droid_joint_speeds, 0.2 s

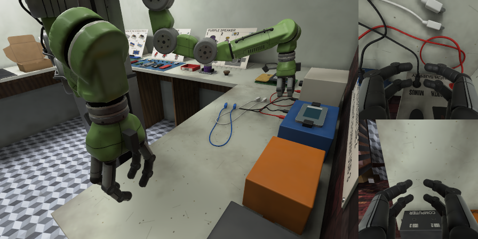R joints 17 -32 93 53 118 151 10, 436 -308 960, 0 0 -100, 0 100 0, 21, tips 18 -19 147, 18 19 147, -18 19 147, -18 -19 147. L joints 27 6 56 45 45 -121 -70, 556 427 906, 17 2 -98, -10 100 1, 21, tips 18 18 131, 18 -18 131, -18 -18 131, -18 19 131. Torso joints 728. Base. Camera 695 -443 1244, -57 66 -48, 78 63 -7

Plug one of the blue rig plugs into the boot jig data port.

[0.00, 0.02, -0.01, -0.01, 0.00, 0.00, 0.00, 0.83, 0.000, 0.000, 0.000, 0.000, 0.000, 0.000, 0.000, 0.000, 0.000, 0.000, 0.000, 0.000, 0.03, -0.09, 0.19, 0.02, 0.13, -0.20, 0.10, 0.84, 0.000, 0.000, 0.000, 0.000, 0.000, 0.000, 0.000, 0.000, 0.000, 0.000, 0.000, 0.000, 0.000, 0.000, 0.000, 0.00]
